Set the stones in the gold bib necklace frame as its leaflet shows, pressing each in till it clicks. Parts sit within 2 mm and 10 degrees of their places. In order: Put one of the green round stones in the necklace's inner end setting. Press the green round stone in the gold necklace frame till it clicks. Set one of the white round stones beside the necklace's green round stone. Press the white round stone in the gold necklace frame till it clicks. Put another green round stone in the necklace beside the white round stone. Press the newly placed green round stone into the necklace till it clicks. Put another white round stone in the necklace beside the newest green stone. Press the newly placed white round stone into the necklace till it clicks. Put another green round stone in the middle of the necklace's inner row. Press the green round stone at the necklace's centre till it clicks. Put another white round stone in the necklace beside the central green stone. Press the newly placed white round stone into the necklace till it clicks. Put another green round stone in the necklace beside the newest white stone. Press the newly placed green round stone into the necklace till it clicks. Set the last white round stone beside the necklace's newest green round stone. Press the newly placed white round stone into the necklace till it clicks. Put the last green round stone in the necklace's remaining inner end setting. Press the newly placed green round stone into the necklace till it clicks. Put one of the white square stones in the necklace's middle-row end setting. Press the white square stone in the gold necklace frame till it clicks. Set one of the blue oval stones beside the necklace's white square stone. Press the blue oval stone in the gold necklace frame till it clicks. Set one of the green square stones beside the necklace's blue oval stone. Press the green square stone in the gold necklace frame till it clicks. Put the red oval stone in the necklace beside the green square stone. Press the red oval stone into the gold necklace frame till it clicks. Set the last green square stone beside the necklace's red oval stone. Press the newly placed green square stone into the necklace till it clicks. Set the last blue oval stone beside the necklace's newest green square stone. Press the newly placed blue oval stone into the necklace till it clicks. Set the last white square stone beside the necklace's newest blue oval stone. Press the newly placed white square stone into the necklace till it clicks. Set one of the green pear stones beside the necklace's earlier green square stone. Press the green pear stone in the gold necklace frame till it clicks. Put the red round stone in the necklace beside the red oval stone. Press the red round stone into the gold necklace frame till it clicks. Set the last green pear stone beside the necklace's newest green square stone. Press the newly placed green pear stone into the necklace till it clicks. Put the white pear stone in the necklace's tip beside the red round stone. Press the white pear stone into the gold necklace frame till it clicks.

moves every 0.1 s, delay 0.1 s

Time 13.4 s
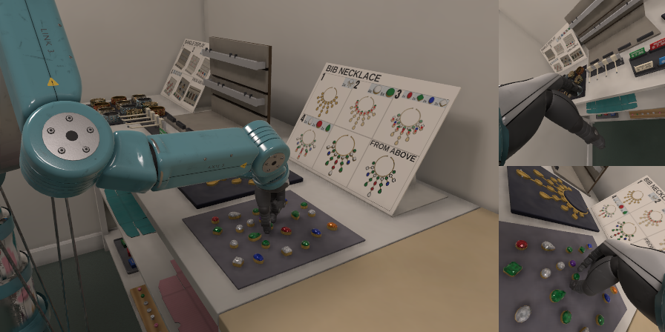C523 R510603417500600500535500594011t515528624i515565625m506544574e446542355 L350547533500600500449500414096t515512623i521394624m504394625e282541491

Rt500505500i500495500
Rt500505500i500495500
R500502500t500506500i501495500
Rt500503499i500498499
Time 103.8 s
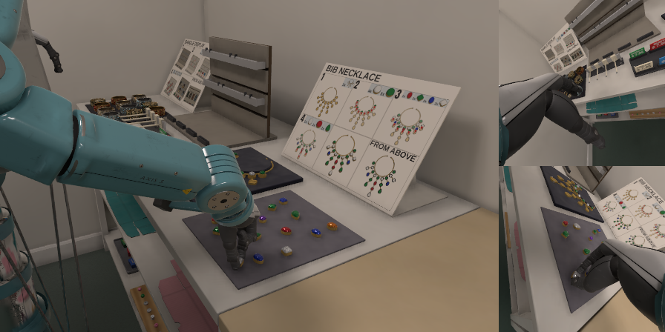C523 R495603388500600500538500593003t515533625i516560626m507543568e437520331 L350547533500600500449500414096t515512623i521394624m504394625e282541491

R500488504500499500500e491506501
R497484518e491512505
R495484533500499500500e498514508
R494487545500498500500e507513511
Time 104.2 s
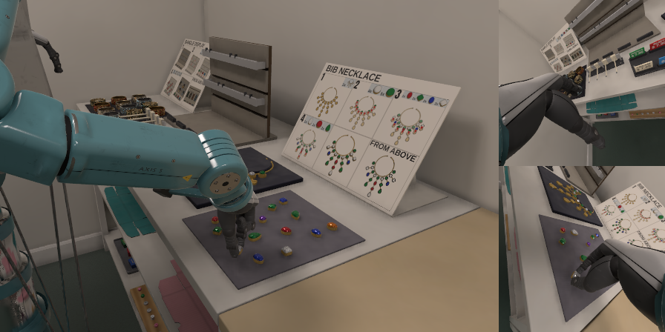C523 R494598393500600500537500593003t515534625i516560626m507543566e434523332 L350547533500600500449500414096t515512623i521394624m504394625e282541491

R492491550
R492493552
R492494553501499500500e518518520
R492495554e520519524
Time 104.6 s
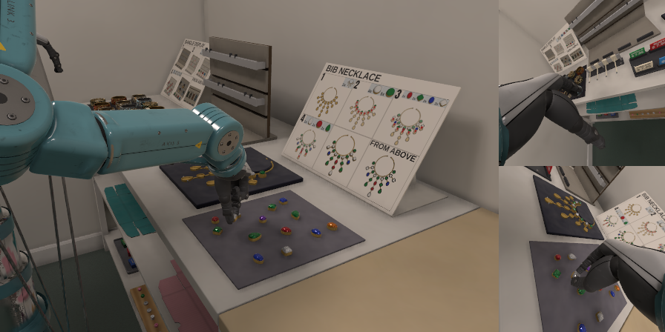C523 R492594414500600500535500594003t515534625i516560626m507543566e438529338 L350547533500600500449500414096t515512623i521394624m504394625e282541491

R491497553500498500500e517522529
R491497553
R491497553
R492498553501499500500
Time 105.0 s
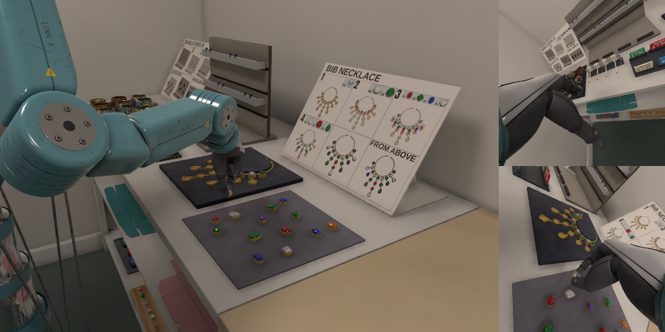C523 R488593437500600500533500594003t515534625i516560626m507543566e445538350 L350547533500600500449500414096t515512623i521394624m504394625e282541491

R492499553501498500500
R492499553
R491500553500499500500
R491500553500499500500
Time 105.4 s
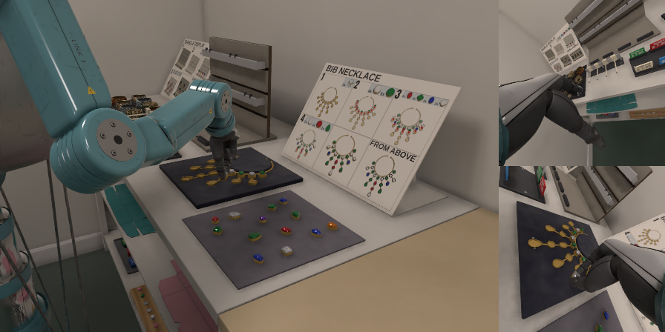C523 R485592459500600500531500595003t515534625i516560626m507543566e450547368 L350547533500600500449500414096t515512623i521394624m504394625e282541491

R491500553500499500500
R492501553501498500500
R492502553
R491502553501499500500
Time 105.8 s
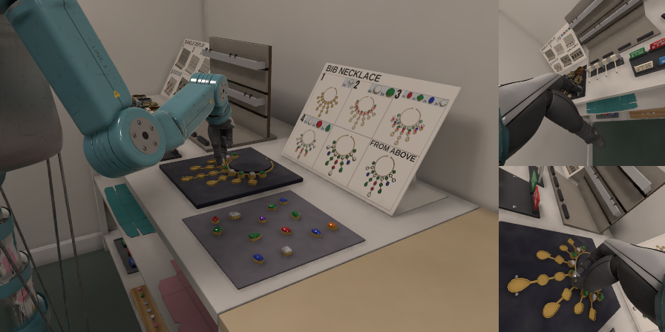C523 R482593482500600500529500596003t515534625i516560626m507543566e452552389 L350547533500600500449500414096t515512623i521394624m504394625e282541491

R491503552500499500500
R492505547
R494507541501499500500
R496508527501498500500
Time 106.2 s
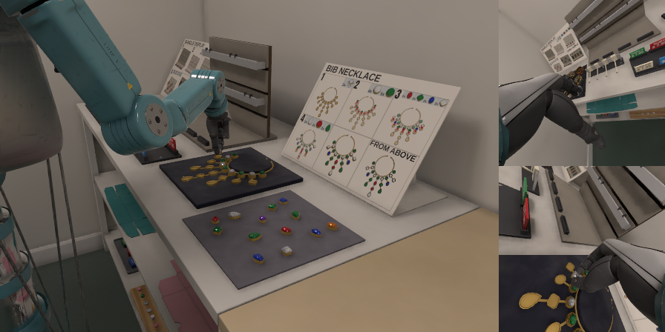C523 R479595503499600499528501596003t515534625i516560626m507543566e452551410 L350547533500600500449500414096t515512623i521394624m504394625e282541491

R498508513
R499506504
R500504501
hold
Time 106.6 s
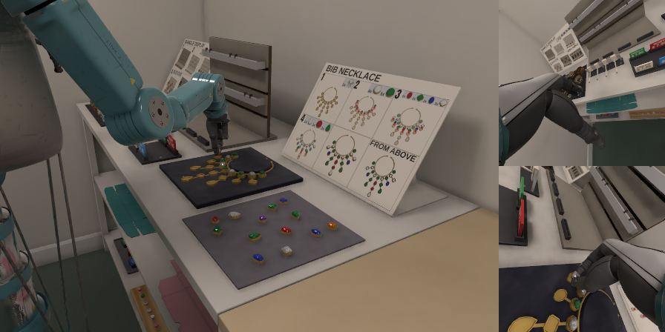C523 R478598509499600500526500596003t515534625i516560626m507543566e451549417 L350547533500600500449500414096t515512623i521394624m504394625e282541491

hold
hold
R500502499
R501505499
R501506499
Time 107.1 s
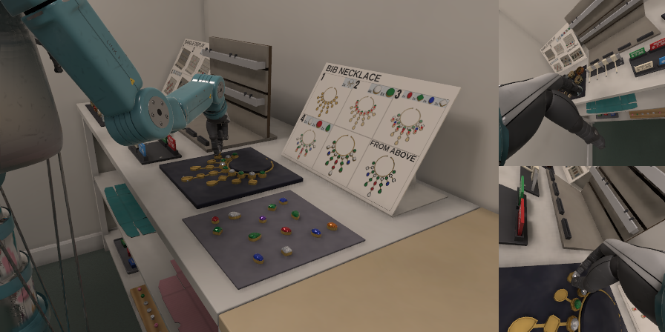C523 R478598509500600500526500596003t515534625i516560626m507543566e451549417 L350547533500600500449500414096t515512623i521394624m504394625e282541491

R500505500
hold
R500501500
hold
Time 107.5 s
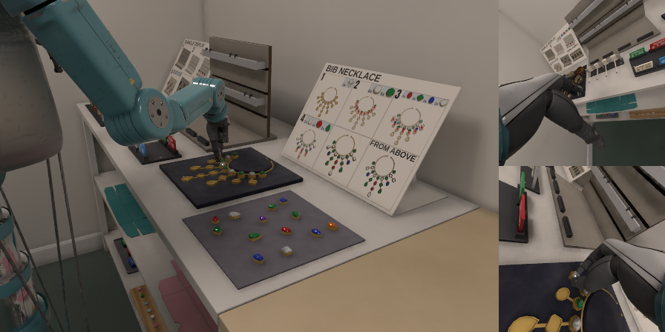C523 R478600509500600500526500596003t515534625i516560626m507543566e451549417 L350547533500600500449500414096t515512623i521394624m504394625e282541491

hold
Rt500503499i500496499
R500501500t499500500i500499500
Rt500499500i500501500
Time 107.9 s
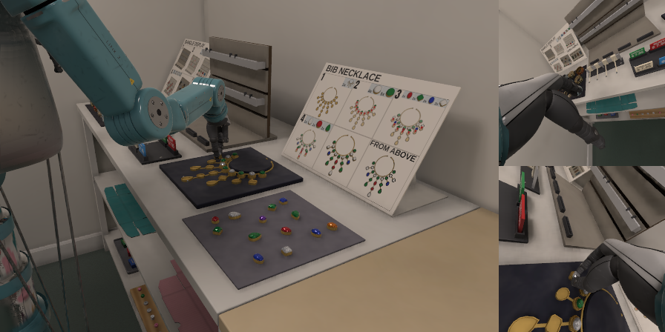C523 R478600509499600500526500596003t515533625i515560626m507543566e451549417 L350547533500600500449500414096t515512623i521394624m504394625e282541491

Rt500499500i500502500
Rt500498500i500503500
R500499500t500497500i499503500
R500496500t500493499i499506499m500500502
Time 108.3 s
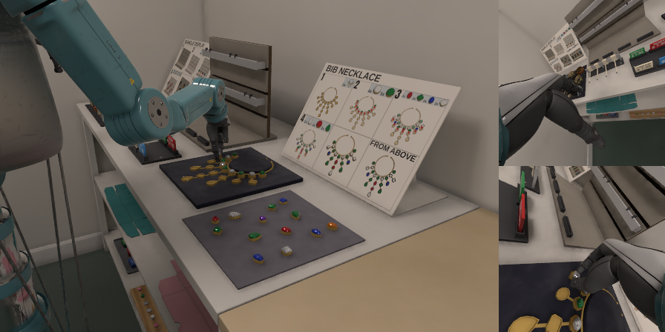C523 R478600509499600500526500596007t515531625i516563626m507543566e451549417 L350547533500600500449500414096t515512623i521394624m504394625e282541491

R501492501t500495499m500499504
R501490504i500503499m500498504
R502491509t500499500m500499504
R503494513t500501500
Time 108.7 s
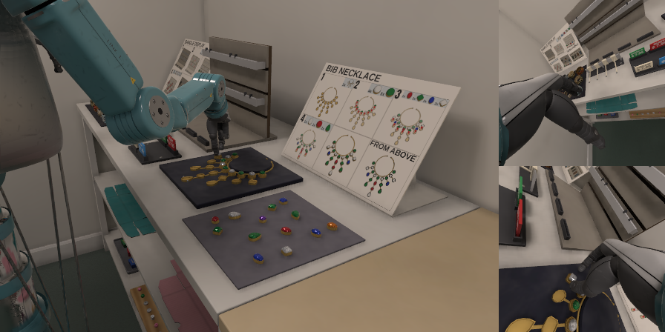C523 R478597510499600500526500596013t515526624i515567625m507542570e451549417 L350547533500600500449500414096t515512623i521394624m504394625e282541491

R503498514e508492512
R502502509i500499500m499501502e507494507
R501505503e503497502
R500506500
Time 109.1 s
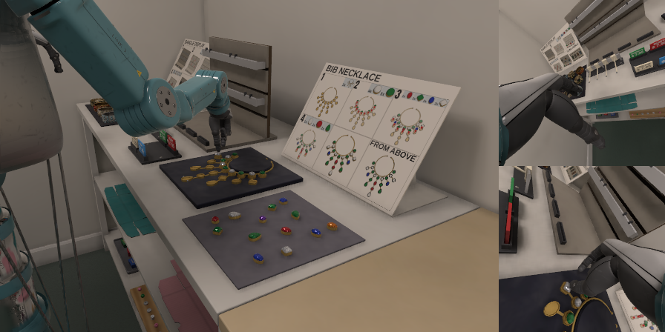C523 R480597514500600500526500596013t515527624i515567625m506542573e453546422 L350547533500600500449500414096t515512623i521394624m504394625e282541491

R500507500m500501501
R500506500m500501501
hold
R500506499
hold
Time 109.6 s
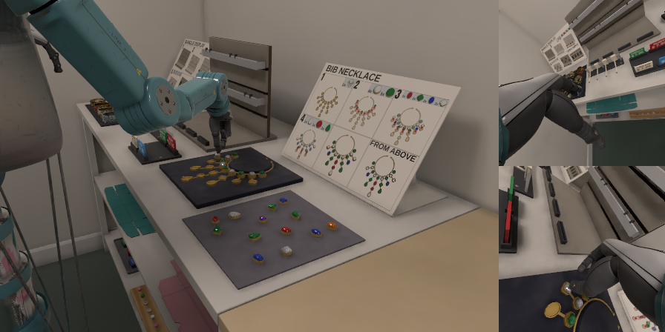C523 R479598515499600500526500596014t515526624i515567625m506543574e454546422 L349547533500600500449500414096t515512623i521394624m504394625e282541491

hold
R500499499
R501492496500502499500
R508487485501504499500
R516486470500506500500
R522490459500506500500
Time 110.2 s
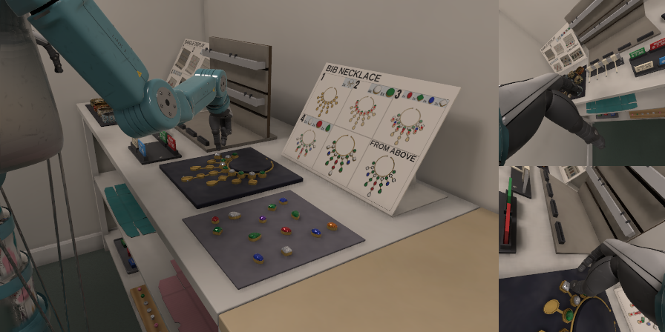C523 R481595512500600500529500596013t515527624i515567625m506543574e454547419 L350547533500600500449500414096t515512623i521394624m504394625e282541491

R525494454500506500500
R525496452500506500500
R525497452500507500500
R525499452499507501500
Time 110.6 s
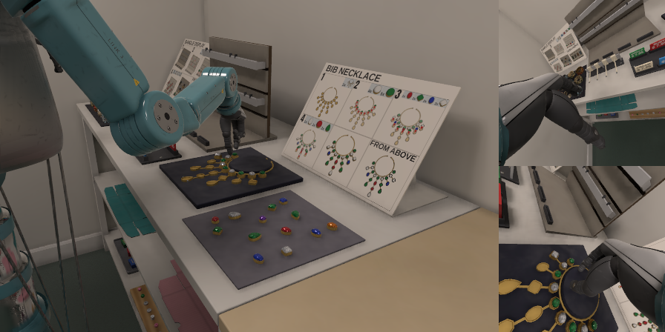C523 R490591493500600501538499593013t515527624i515567625m506543574e458549403 L350547533500600500449500414096t515512623i521394624m504394625e282541491

R526499452499506501500
R526500452500506500500
R526501452500507500500
R526501452500507500500
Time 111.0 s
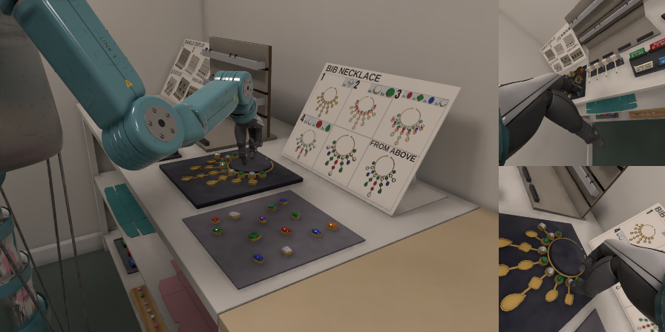C523 R501591472500600501547500589013t515527624i515567625m506543574e460547385 L350547533500600500449500414096t515512623i521394624m504394625e282541491

R526501453499506500500
R526502453499506500500e498491470
R525503452500507500500
R525503451500507500500
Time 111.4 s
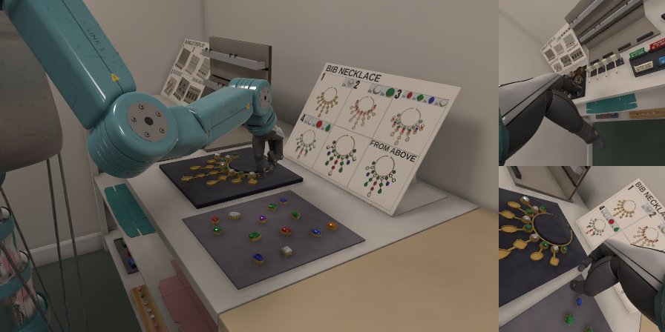C523 R512591452500600500555500584013t515527624i515567625m506543574e460543371 L350547533500600500449500414096t515512623i521394624m504394625e282541491

R526503452499506500500
R526505452499506500500
R525506453500507500500
R524507454500507499500
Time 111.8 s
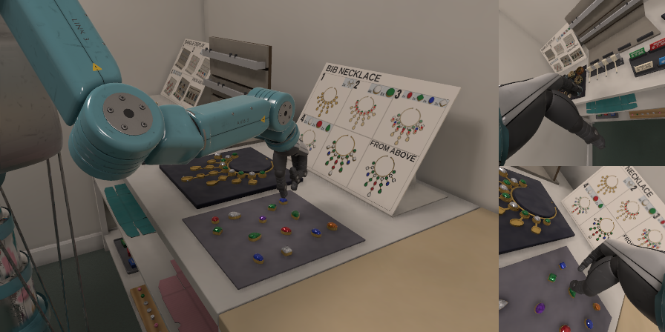C523 R522593431499600500562500578013t515527624i515567625m506543574e459538360 L350547533500600500449500414096t515512623i521394624m504394625e282541491

R523507458500507499500
R518507467499506500500
R512505478499506500500
R506503489
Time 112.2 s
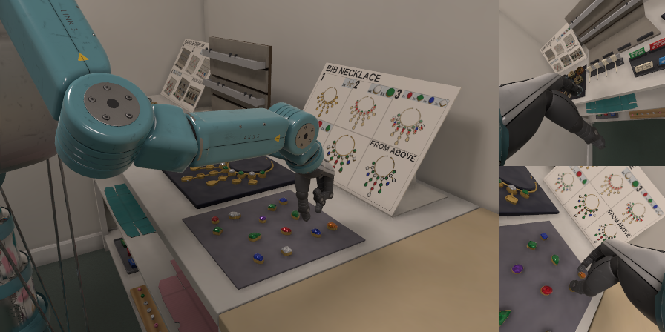C523 R531596414500600500570500572013t515527624i515567625m506543574e458534354 L350547533500600500449500414096t515512623i521394624m504394625e282541491

R502502495
hold
R500500500
hold
